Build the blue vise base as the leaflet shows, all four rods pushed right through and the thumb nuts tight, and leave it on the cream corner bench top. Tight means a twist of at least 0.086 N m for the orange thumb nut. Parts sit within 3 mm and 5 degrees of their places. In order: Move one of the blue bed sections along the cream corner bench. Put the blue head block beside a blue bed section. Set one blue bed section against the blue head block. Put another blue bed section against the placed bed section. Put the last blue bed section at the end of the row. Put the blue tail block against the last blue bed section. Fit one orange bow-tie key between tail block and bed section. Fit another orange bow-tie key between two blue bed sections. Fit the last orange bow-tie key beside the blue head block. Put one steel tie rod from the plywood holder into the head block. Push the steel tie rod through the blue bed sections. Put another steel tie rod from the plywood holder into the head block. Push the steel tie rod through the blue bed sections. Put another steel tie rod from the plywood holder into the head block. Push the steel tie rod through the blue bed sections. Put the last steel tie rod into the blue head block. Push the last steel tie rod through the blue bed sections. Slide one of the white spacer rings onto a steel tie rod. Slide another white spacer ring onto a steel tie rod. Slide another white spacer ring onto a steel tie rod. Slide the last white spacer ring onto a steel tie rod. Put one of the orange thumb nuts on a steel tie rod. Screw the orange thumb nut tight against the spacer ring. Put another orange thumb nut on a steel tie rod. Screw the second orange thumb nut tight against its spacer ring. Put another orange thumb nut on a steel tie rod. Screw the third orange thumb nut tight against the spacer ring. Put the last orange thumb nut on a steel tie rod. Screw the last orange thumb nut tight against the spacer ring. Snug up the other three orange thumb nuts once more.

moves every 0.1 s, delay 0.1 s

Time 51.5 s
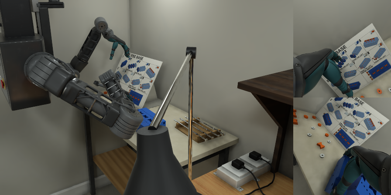C520 R464638577499600501552500586096t516480619i521612620m504611622r487611620e481606469 L459584652500600500417500445096t515512623i521394624m504394625r487393622e384607640

Ri500491503
hold
R501500501500501500500
R507494502500506500500
R515487503500513500500
R526483505500524500500
R534484505500531499500t497513503r501495501
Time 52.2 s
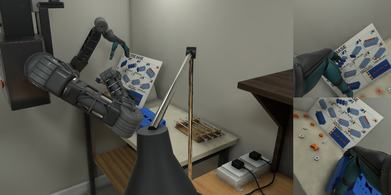C520 R468635578498600501563500578096t516480619i521612620m504611622r487611620e481606471 L459584652500600500417500445096t515512623i521394624m504394625r487393622e384607640

R530493503500528499500
R522503500500519499500
R513512497500510500500
R506514496t497511503i499490504m501492502r501496501
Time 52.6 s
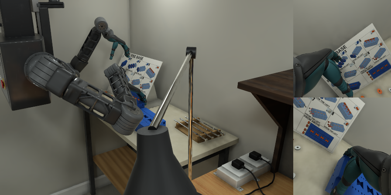C520 R480634578499600501586500551096t516481619i521613620m504612622r488612619e481607478 L459584652500600500417500445096t515512623i521394624m504394625r487393622e384607640

R502510497
hold
hold
hold
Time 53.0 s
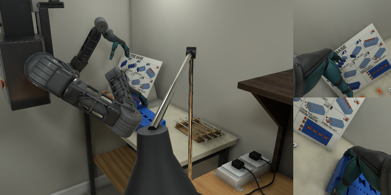C520 R481637578499600502587500550096t515481619i521613620m504612623r488612619e480609476 L459584652500600500417500445096t515512623i521394624m504394625r487393622e384607640

Rt497510502
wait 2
R501501497501499500500e502497493
R502502494503499501500
R503502494
R502502497
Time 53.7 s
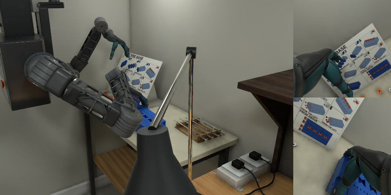C520 R481638576499600503586499551096t515481619i521613620m504612623r488612619e481608474 L459584652500600500417500445096t515512623i521394624m504394625r487393622e384607640

hold
R500501499t497506502i500491503m500494501
R500501499t499502500i500497501m500498500r500499500
Rt500499499i500501499m500501499r500501499
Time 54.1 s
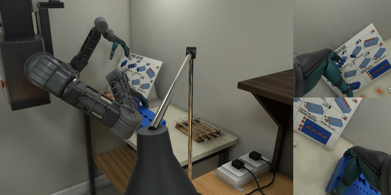C520 R482638576498600504586500551096t515480619i522613620m504612623r488612619e480608472 L459584652500600500417500445096t515512623i521394624m504394625r487393622e384607640

Rt502498499i500504498m500504498r500504498
Rt502496498i500505497m500505497r500505497
Rt504490494i499509493m500510492r500508494
Rt500492495i499506495m500508494r500508494
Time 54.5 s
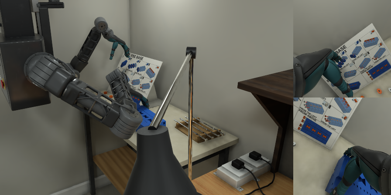C520 R482639576498600504586500551096t518474616i521620616m504618618r488618615e480608472 L459584652500600500417500445096t515512623i521394624m504394625r487393622e384607640

Rt496497497
Rt496501499
Rt498501500i500499500
hold
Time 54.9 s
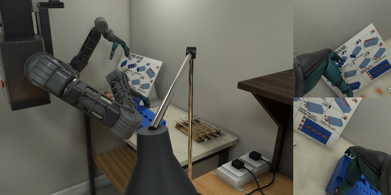C520 R482639576498600504586500551096t515471613i521622613m504623615r488623611e480608472 L459584652500600500417500445096t515512623i521394624m504394625r487393622e384607640

hold
R500499500
R500495500e500495500 L500495500e500495500
R500487500e500487500 L500487500e500487500
R500479501e500480500 L500479500e501480500
R500474501e501477501 L500474500e502476501
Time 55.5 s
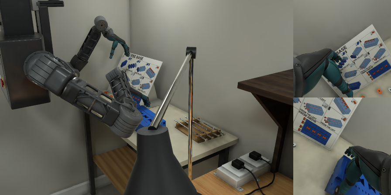C520 R482636575498600504586500551096t515471613i521622613m504623615r488623611e480606472 L459581652500600500417500445096t515512623i521394624m504394625r487393622e384604640

R500475500e501477501 L500474500e502476501
R500478500e500479500 L500478500e501478500
R500480500e500479499 L500480500e500480500
R500481500e500480499 L500482500e499481500
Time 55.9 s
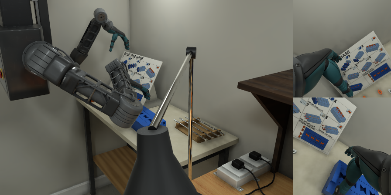C520 R482624576498600504586500551096t515471613i521622613m504623615r488623611e481594472 L459570652500600500417500445096t515512623i521394624m504394625r487393622e385592640

R501486500e499482498 L500487500e497484499
L500495500
Rm500499500
R499501499
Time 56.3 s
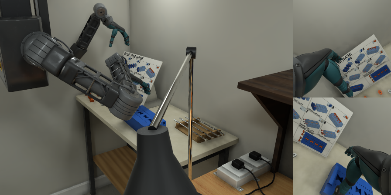C520 R482620576498600504586500551096t515471613i521622613m504623615r488623611e480589472 L459565652500600500417500445096t515512623i521394624m504394625r487393622e384588640

hold
hold
B499500499
B496500494
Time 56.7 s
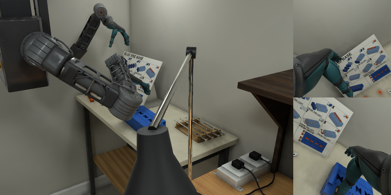C520 R482620576498600504586500551096t515471613i521622613m504622615r488623611e480589472 L459565652500600500417500445096t515512623i521394624m504394625r487393622e384588640

B491500485
B486500474
B480500464
B474500455
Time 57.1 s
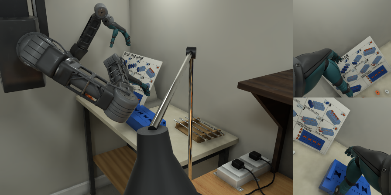C520 R481620569498600504588500547096t515471613i521622613m504622615r488623611e475589466 L462565647500600500414500448096t515512623i521394624m504394625r487393622e386588637

B469498447
B465496439
B460495433
B457492428
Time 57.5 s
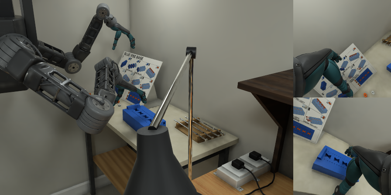C520 R476620544499600504594500533096t515471613i521622613m504622615r488623611e454589443 L469565624500600500408500462096t515512623i521394624m504394625r487393622e392588626

B454488423
B453486420
B452483418
B453479418
